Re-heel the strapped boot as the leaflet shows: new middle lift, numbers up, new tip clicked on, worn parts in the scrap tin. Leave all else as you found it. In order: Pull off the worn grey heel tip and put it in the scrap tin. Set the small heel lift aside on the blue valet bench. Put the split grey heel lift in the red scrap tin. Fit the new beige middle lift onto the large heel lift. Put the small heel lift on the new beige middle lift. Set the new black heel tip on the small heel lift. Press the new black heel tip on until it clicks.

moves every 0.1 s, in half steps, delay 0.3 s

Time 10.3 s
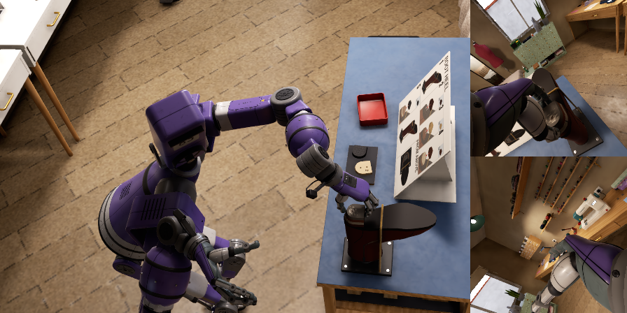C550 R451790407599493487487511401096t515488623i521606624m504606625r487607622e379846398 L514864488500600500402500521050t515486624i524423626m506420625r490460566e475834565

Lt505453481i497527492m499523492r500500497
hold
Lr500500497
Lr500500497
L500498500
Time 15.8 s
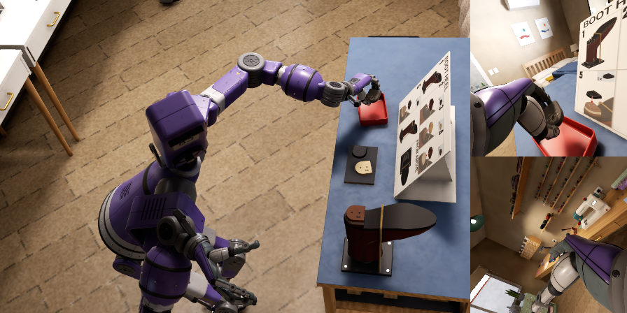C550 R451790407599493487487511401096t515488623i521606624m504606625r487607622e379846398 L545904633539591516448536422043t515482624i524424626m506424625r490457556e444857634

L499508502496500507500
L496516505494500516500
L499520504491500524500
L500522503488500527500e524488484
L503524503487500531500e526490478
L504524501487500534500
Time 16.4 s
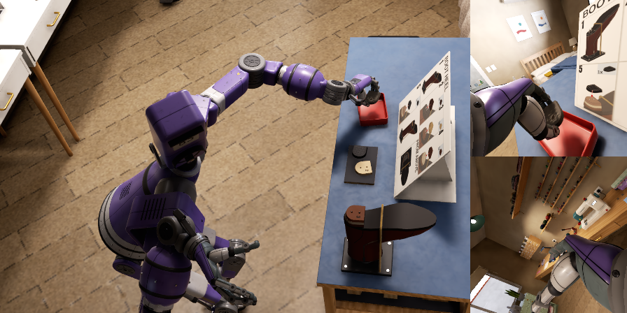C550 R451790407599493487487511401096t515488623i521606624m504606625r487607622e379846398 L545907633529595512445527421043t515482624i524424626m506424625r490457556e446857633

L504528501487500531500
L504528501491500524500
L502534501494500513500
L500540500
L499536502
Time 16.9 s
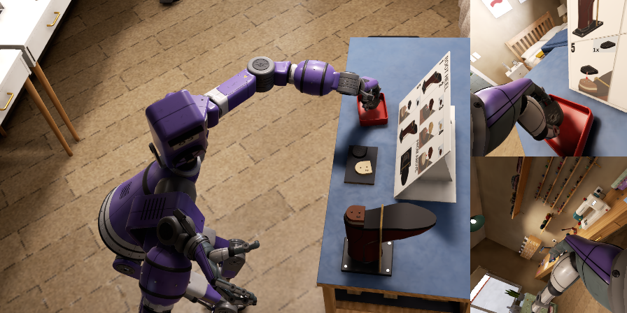C550 R451790407599493487487511401096t515488623i521606624m504606625r487607622e379846398 L545914633504600501441503419043t515482624i524424626m506424625r490457556e453857627

L499526502t502480496i499511498m499508498
L500512500t500493499i500504499m500503499
Lt500501500i500499500m500499500
Lt500501500i500499500
Lt500501500i500498500m500498500
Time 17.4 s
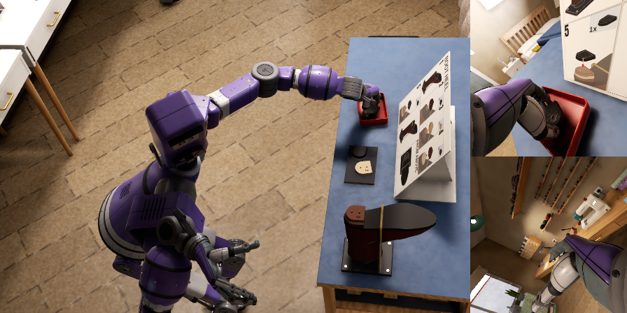C550 R451790407599493487487511401096t515488623i521606624m504606625r487607622e379846398 L544923633500600500441500419044t515483624i524424626m506424625r490457556e456860623

Lt500502500i500498500m500498500
Lt500505500i500495500m500495500r500501501
Lt500504500i500497500r500501505
Lt500502500i500499500m500499500r500503507
Lt500499500r500502507
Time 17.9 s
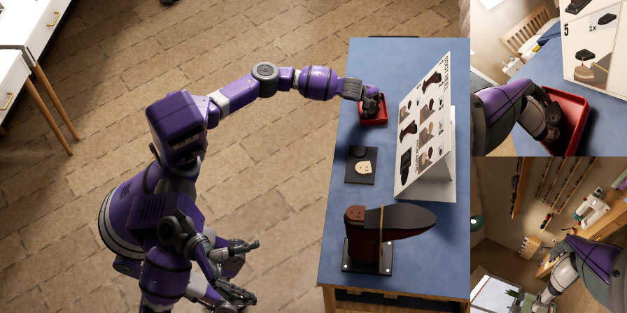C550 R451790407599493487487511401096t515488623i521606624m504606625r487607622e379846398 L544923633500600500441500419051t515487624i524420625m506421625r490457556e456860623

Lm500501500r500501505
hold
Lr500500502
hold
hold
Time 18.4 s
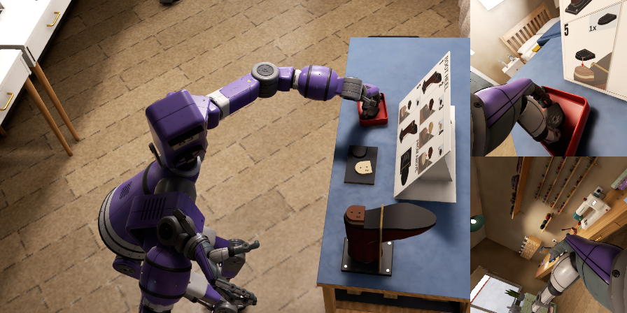C550 R451790407599493487487511401096t515488623i521606624m504606625r487607622e379846398 L544923633500600500441500419054t515488624i524419626m506419625r490460565e456860623

L500480500
L500456497t500503500i500497500m500497500
L498436490504502493500t500505500i500495500m500495500
L495426481507506485500
L490428465511510478500e468474536
L486438452510510472500t500501500e466476534
L484446445511512468500e467488530
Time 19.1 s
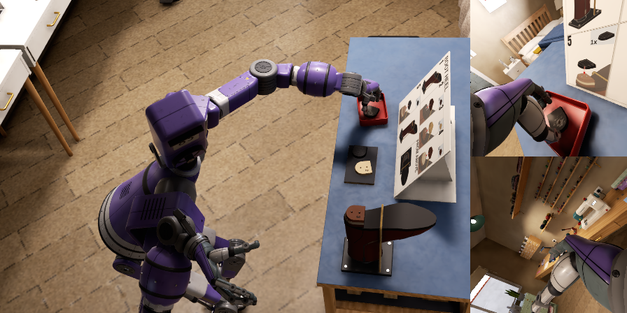C550 R451790407599493487487511401096t515488623i521606624m504606625r487607622e379846398 L544912632504600502440504420060t515491624i524416626m506416625r490460566e452856627

L484452445511512468500
L483458442510512469500
L485462437510514469500
L482458431510518472500
L482456422509520476500
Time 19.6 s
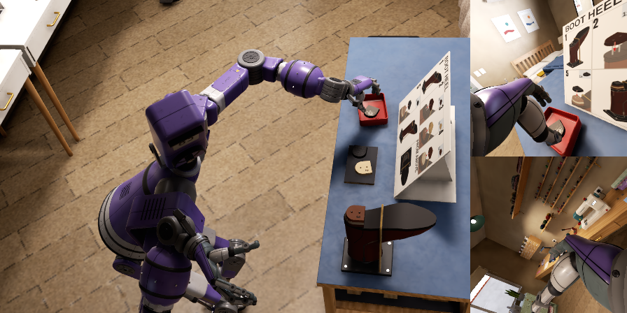C550 R451790407599493487487511401096t515488623i521606624m504606625r487607622e379846398 L542897620529595510437527427063t515493624i524414626m506414625r490460566e445853634

L481454416506520487500
L482454412504522498500e517486489
L482454406503524503500e523478485
L482458406503526503500
L482458404503526503500
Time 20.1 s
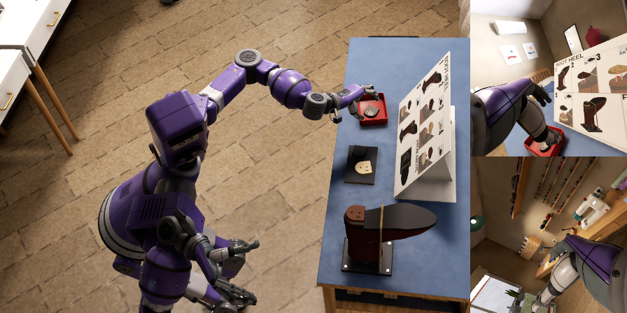C550 R451790407599493487487511401096t515488623i521606624m504606625r487607622e379846398 L537884598552585510434548442063t515493624i524414626m506414625r490460566e445852634

L482460406503526503500
L480464405503526503500
L482464404503528500500e531484469
L482466404503528500500e532480464
L482468404502526501500e534484463
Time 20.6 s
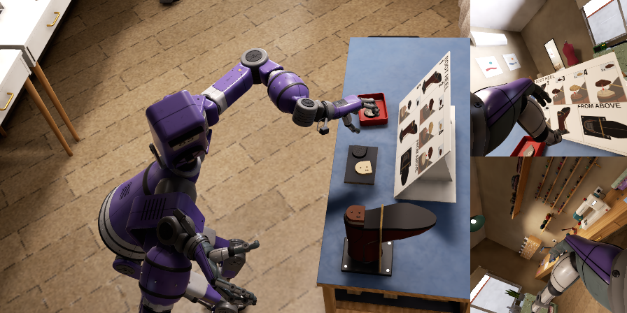C550 R451790407599493487487511401096t515488623i521606624m504606625r487607622e379846398 L532872572552586500421548462063t515493624i524414626m506414625r490460566e453849628

L482472404502526501500e536486454
L482470404503524500500e534484456
L480470400502524501500e535480449
L480472402501524506500e533482445
L485474409506522515500e532472440
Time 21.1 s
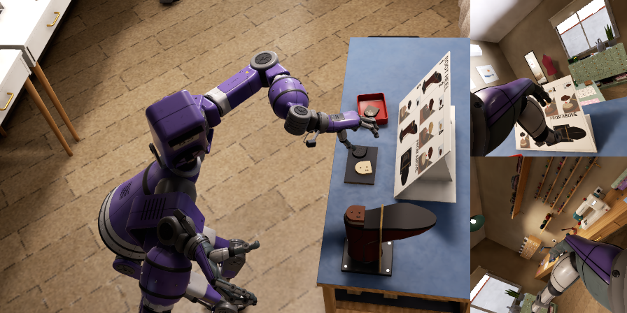C550 R451790407599493487487511401096t515488623i521606624m504606625r487607622e379846398 L527863545550586490414548484063t515493624i524414626m506414625r490460566e462844617

L488478417508518525500
L490478424510516529500
L491480427513514532500
L491480427516514531500
L489484429516512531500
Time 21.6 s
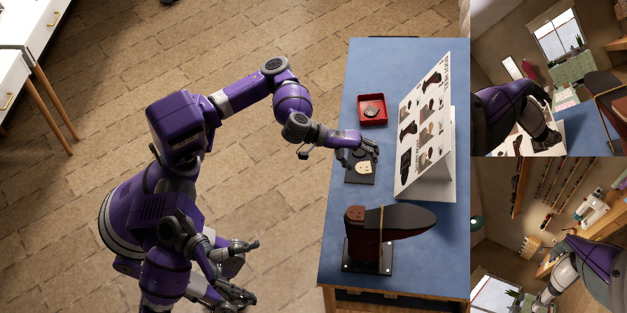C550 R451790407599493487487511401096t515488623i521606624m504606625r487607622e379846398 L522857520535592486407536503063t515493624i524414626m506414625r490460566e471837599

L490484431514510527500e507468414
L491486435510508522500e501470418
L491488445508508515500e498476431
L492490460508506509500
L498494477
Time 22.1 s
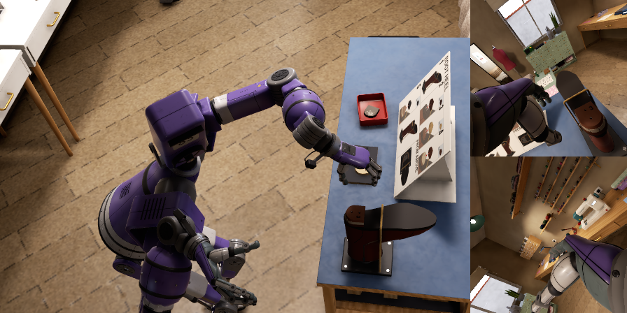C550 R451790407599493487487511401096t515488623i521606624m504606625r487607622e379846398 L519852501507600496402507517063t515493624i524414626m506414625r490460566e474828575

hold
L502500501
hold
L498502499499500502500
L490512484
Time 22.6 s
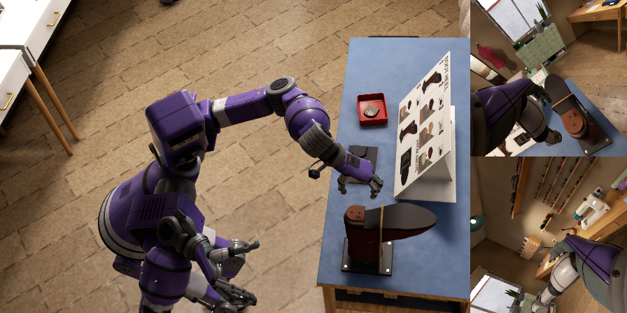C550 R451790407599493487487511401096t515488623i521606624m504606625r487607622e379846398 L518850493500600501402500521063t515493624i524414626m506414625r490460566e474826568

L483524470
L483542470
L488556480
L495552491498502499500
L498540499t500497500i500503500m500503500
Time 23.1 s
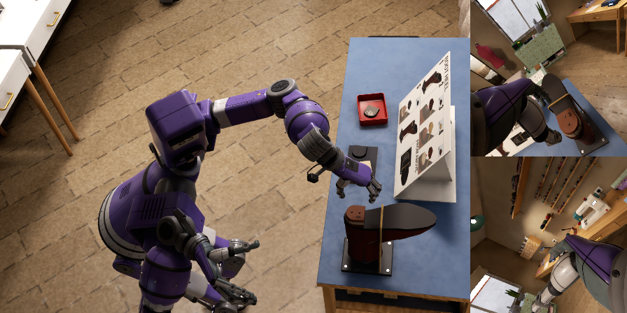C550 R451790407599493487487511401096t515488623i521606624m504606625r487607622e379846398 L515854489500600500402500521063t515493624i524414626m506414625r490460566e474828565

L500526500t500496500i500502500m500502500
L500516500t501487500i499506500m500506500r500500498
Lt500497500i500502500m500502500r499500500
L500502500t500502500i500500499m500500501r500500501
Lt500502500i500502500m500502500r500500501
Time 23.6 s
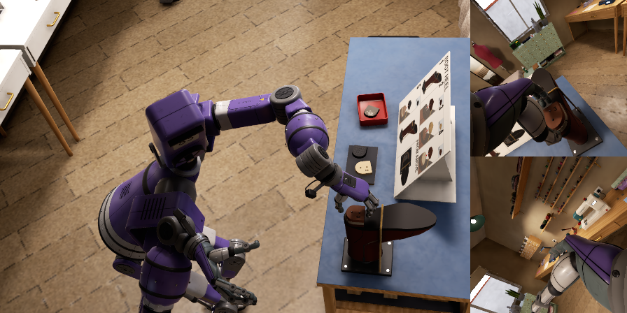C550 R451790407599493487487511401096t515488623i521606624m504606625r487607622e379846398 L514865488500600499402500522058t515490624i524416626m506416625r490460566e475834566

Lt500501500i500505500m500505500
hold
Li500505500m500505500
Lt500497500i500501500m500501500
Lt500487499i500505500m500505499r500500498
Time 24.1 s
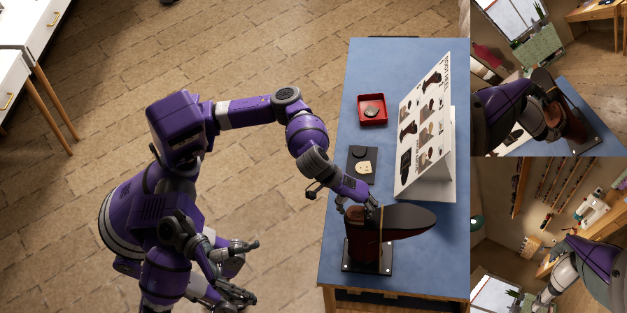C550 R451790407599493487487511401096t515488623i521606624m504606625r487607622e379846398 L514866487500600499402500521052t515488625i523420625m506420625r490460566e475834566

Lt501477496i499510498m500510497r500500497
Lt502474495i499513498m499512497r500500497
Lt502476495m499513496r500500497
Lt502474494i499515497m499515496r500500497
Lr500500497
Lr500500497
hold
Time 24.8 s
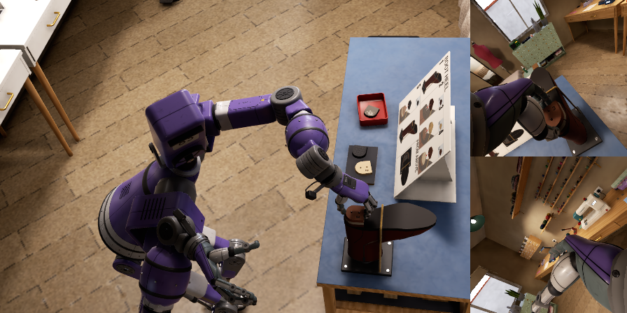C550 R451790407599493487487511401096t515488623i521606624m504606625r487607622e379846398 L514866487500600499402500522046t515484624i524423625m506423625r490460562e475834566

Lr500499497
L500494500
L500488500
L500478500m500513496r500499499e497480495
L500466503
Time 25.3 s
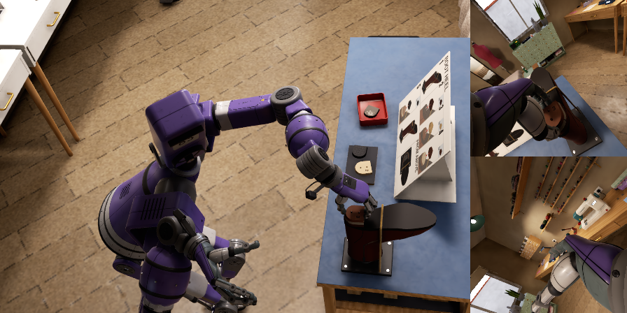C550 R451790407599493487487511401096t515488623i521606624m504606625r487607622e379846398 L514865487500600499402500521046t515484624i524423625m506424625r490459557e475834566

L504446511
L510436519
L517452527
L517472530
L510488519r500499499
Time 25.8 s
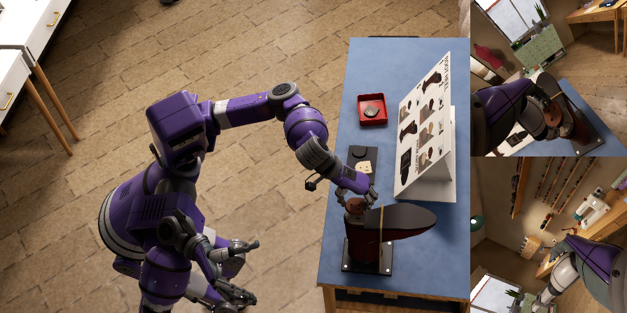C550 R451790407599493487487511401096t515488623i521606624m504606625r487607622e379846398 L515856489500600499402500522046t515485624i524424625m506424625r490458556e474829566

hold
L500500500500498500500
hold
hold
L502502520498502496500
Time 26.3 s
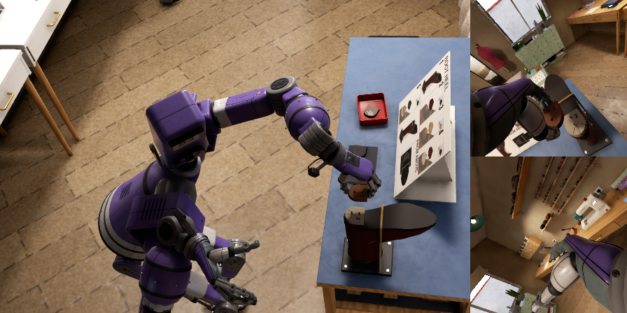C550 R451790407599493487487511401096t515488623i521606624m504606625r487607622e379846398 L517850494500600499402500521046t515485624i524424625m506424625r490457556e474827568

L504504539495502491500
L504510558490502484500e500518584
L503518565488504477500e496528598
L502530567488504474500e491540602
L501540561488504471500e486544595
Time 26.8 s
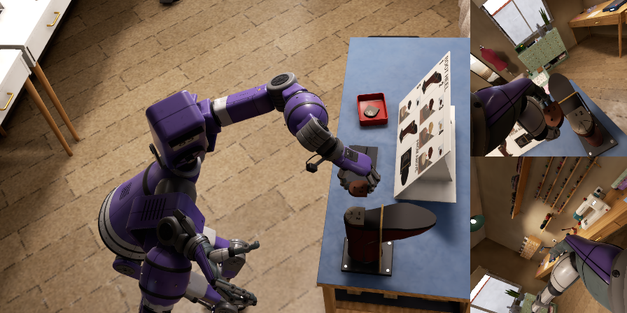C550 R451790407599493487488511401096t515488623i521606624m504606625r487607622e379846398 L518851501507600495403508522046t515485624i524424625m506424625r490457555e474829579

L499550554490504468500
L500558550491504467500
L500570544492506470500
L499580541495506472500
L499586536500506482500e470554548
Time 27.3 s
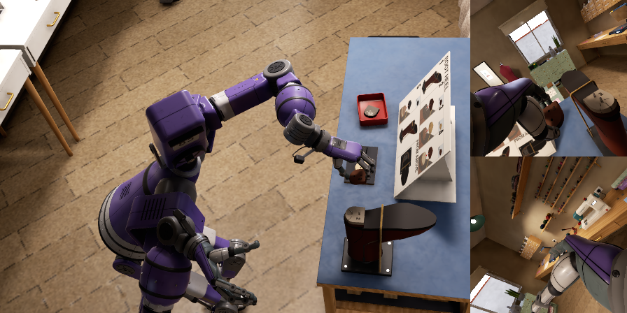C550 R451790407599493487488511401096t515488623i521606624m504606625r487607622e379846398 L519863517535592485410538523046t515485624i524424625m506424625r490457555e469842604

L500594531505508494500e473544535
L504590524511508509500e483528520
L507590519515506520500e494514508
L507576514515504528500
L505570509516504531500
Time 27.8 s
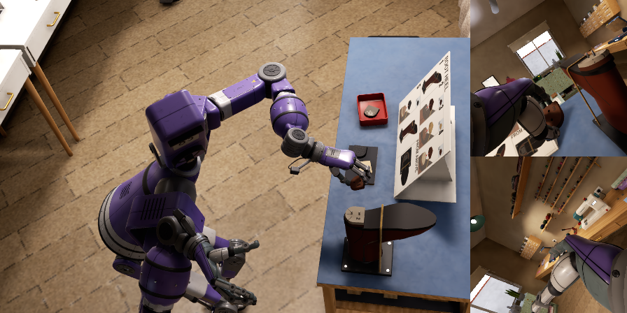C550 R451790407599493487488511401096t515488623i521606624m504606625r487607622e379846398 L519884525545587482418549529046t515485624i524424625m506424625r490457555e463854615

L506568505513506532500
L506568505513506532500
L505564504511504530500e514500477
L503558503509504523500e512502479
L504552501507502519500e510506482
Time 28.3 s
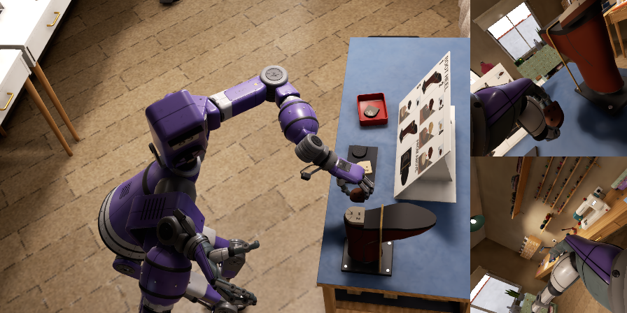C550 R451790407599493487487511401096t515488623i521606624m504606625r487607622e379846398 L520905529520598493410521538046t515485624i524424625m506424625r490457555e463857614

L502548501506502515500
L500538500504502508500
L500532500t503476495i498512498m500511497
L500522500t502481497i499510499m500509499
L500514500t501487498i499507499m500506499
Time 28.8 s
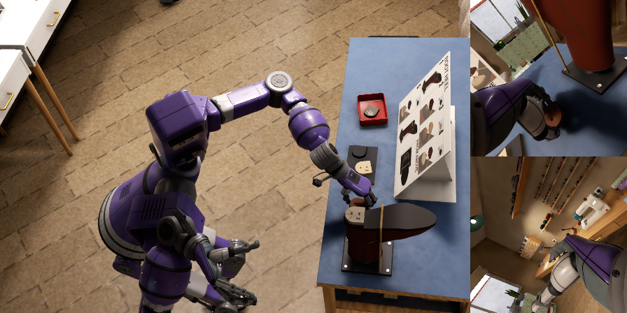C550 R451790407599493487487511401096t515488623i521606624m504606625r487607622e379846398 L520921530500600500409500542046t515485624i524424625m506424625r490457555e467859608

Lt500496500i500503500m500502500
Lt499500500i500500499m500500499
Lt499501500i500499500m500499500
Lt500501500i500498500m500498500
Lt500502500i500498500m500498500
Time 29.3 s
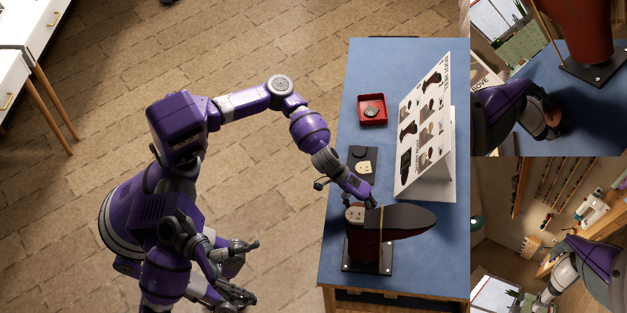C550 R451790407599493487487511401096t515488623i521606624m504606625r487607622e379846398 L520924530500600500409500542048t516486625i524423625m507423626r490457555e467861607

Lt500505500i500495500m500495500r500501502
Lt500504500m500495500r500501505
Lt500502500r500503506
Lr500502507
Lr500501505
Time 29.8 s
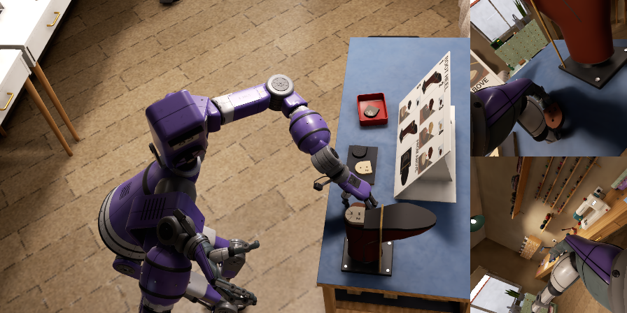C550 R451790407599493487487511401096t515488623i521606624m504606625r487607622e379846398 L520924530500600500409500542056t515490625i524418625m507419625r490458557e467861607

Lr500500504
hold
hold
L500480500
L500458500498498496500t500502500i500496500m499497500
L498438499496498486500t500503500
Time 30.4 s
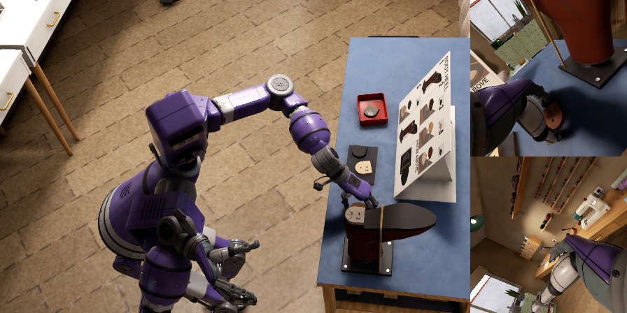C550 R451790407599493487487511401096t515488623i521606624m504606625r487607622e379846398 L520924530500600500409500542060t515491625i524417625m507416625r490460566e467861607

L497428497492496478500i500497500e491476524
L495424496489496473500
L494424495486496467500
L492430494486496467500
L494428492486494467500
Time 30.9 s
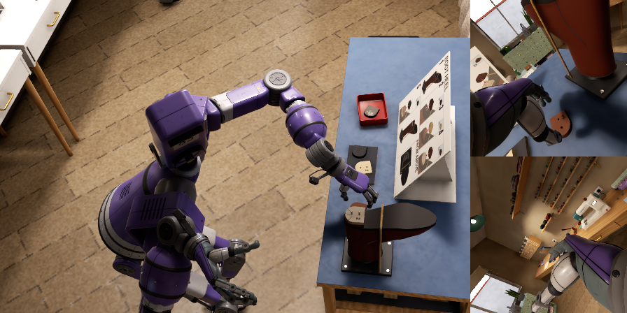C550 R451790407599493487488511401096t515488623i521606624m504606625r487607622e379846398 L520910529512599496409513539065t515493625i524413625m506414625r490460566e465856612

L495424488484494469500e495494509
L496418483485494472500e502488501
L498408477487494484500e512474486
L499404470491494498500e520462473
L500408463497492513500e529446456
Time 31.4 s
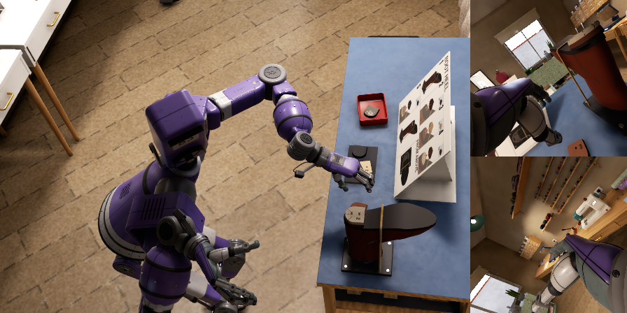C550 R451790407599493487488511401096t515488623i521606624m504606625r487607622e379846398 L520889526542589484416545531065t515494625i524413625m506413625r490460566e462855616

L501414459504492527500e533432439
L500424456510494532500
L500432450511496533500
L499446445511496533500
L499454439511496533500
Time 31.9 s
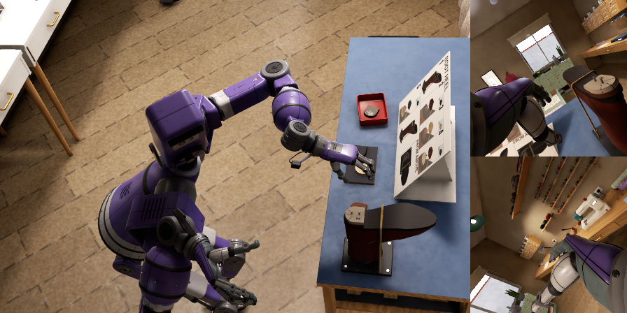C550 R451790407599493487487511401096t515488623i521606624m504606625r487607622e379846398 L520864517535592484411538523065t515494625i524413625m506413625r490460566e470840602

L498466433512496529500
L498478433512496523500
L497490445510496516500e497472422
L496494458507498511500
L500498479
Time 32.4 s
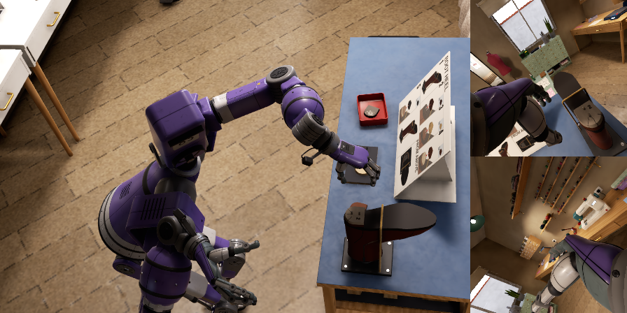C550 R451790407599493487487511401096t515488623i521606624m504606625r487607622e379846398 L518852501507600496403508523065t515494625i524413625m506413625r490460566e474828576

L501500493
L503500500500500500500
L502500501
hold
L498502499
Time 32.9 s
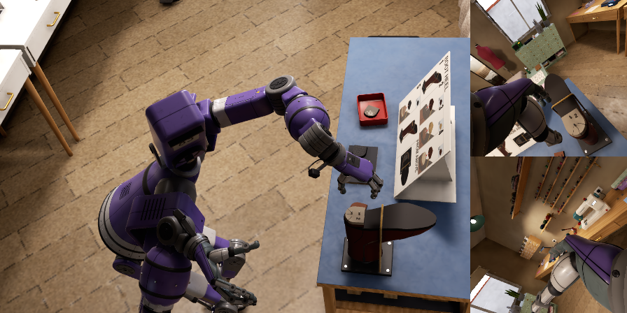C550 R451790407599493487487511401096t515488623i521606624m504606625r487607622e379846398 L517850494500600500402500521065t515494625i524413625m506413625r490460566e473825568

L492506488
L484516476
L483536473500498500500
L486554476498498499500
L492556485
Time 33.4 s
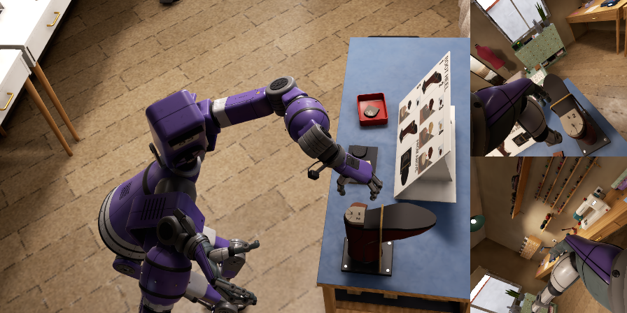C550 R451790408599493487487511401096t515488623i521606624m504606625r487607622e379846398 L516852491500600500402500521065t515494625i524413625m506413625r490460566e474826566

L495550493
L498538499e503514505
L500528500t500498500i500503500m500502500
L500518500t500497500i500502500
L500512500t500488499i499506500m500506499r500500498
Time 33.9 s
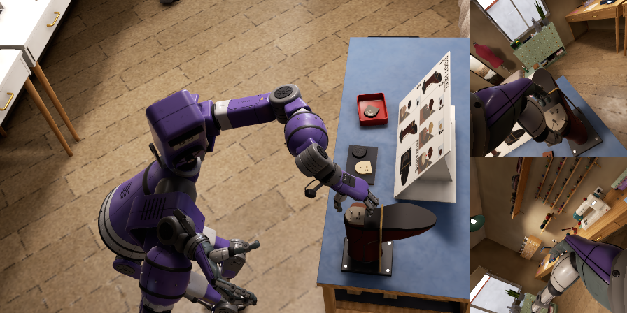C550 R451790407599493487487511401096t515488623i521606624m504606625r487607622e379846398 L514864487500600500402500521065t515494625i524413625m506413625r490460566e475832565

L500506500t500499500i500501500m500501500r500500501
Lt500501500r500500501
hold
Lt500497500i500503500m500503500
Li500505500m500505500
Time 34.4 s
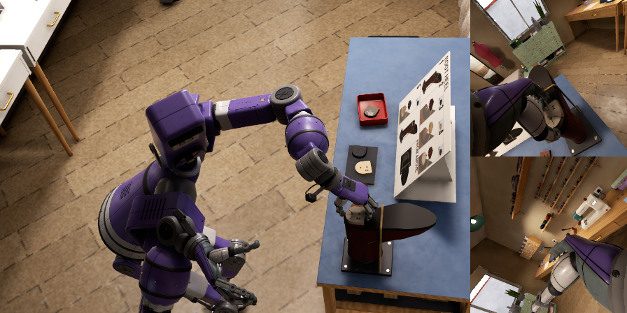C550 R451790407599493487487511401096t515488623i521606624m504606625r487607622e379846398 L514868487500600500402500521058t515489625i524417625m506417625r490460566e475834566

Lt500495500i500505500
Lt500496500i500505500m500505500
Lt500499500i500501500m500501500
Lt501490499i500504500m500505499r500500498
Lt501479497i499509499m500509498r500500497
Lt502473494i499513498m500512496
Lt501475495r500500497
Lt502474494i499515497m500514496r500500497
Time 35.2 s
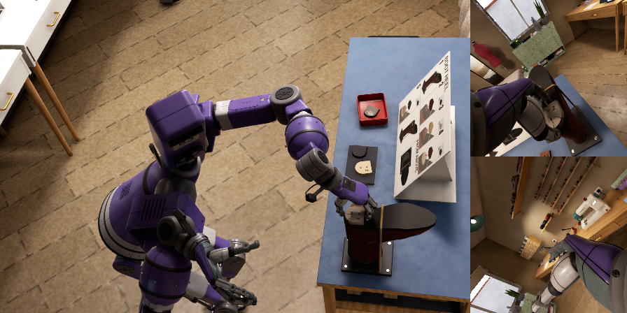C550 R451790407599493487487511401096t515488623i521606624m504606625r487607622e379846398 L514868487500600500402500521051t515486625i524421625m506421625r490460565e475834566

Li499515498m500514497
Lr500500497
hold
Lt502473494r500499497
L500496500
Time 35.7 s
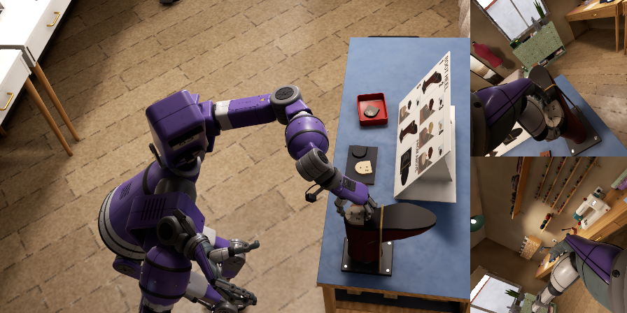C550 R451790407599493487487511401096t515488623i521606624m504606625r487607622e379846398 L514868487500600500402500521049t515485624i524422625m506422625r490460561e475834566

L500490500
L500482500r500499498
L500474500
L502458501
L502442504
